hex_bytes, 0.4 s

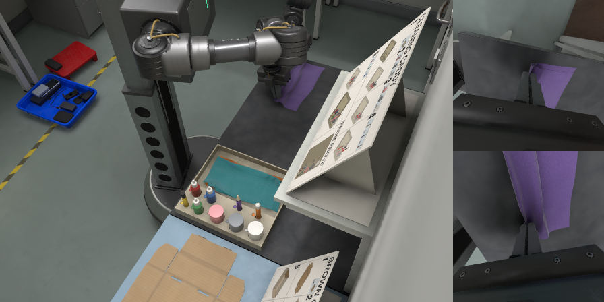R 93 1227 1175, 14 99 -8, 87 -16 -47, 2. L 188 1227 1351, 14 99 -8, 87 -16 -47, 2. Base. Camera 1253, -6 80 60, 100 8 0

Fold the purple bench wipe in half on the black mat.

7F47A98397E280C801FD37FB7AC8317DC814804FCE800800800
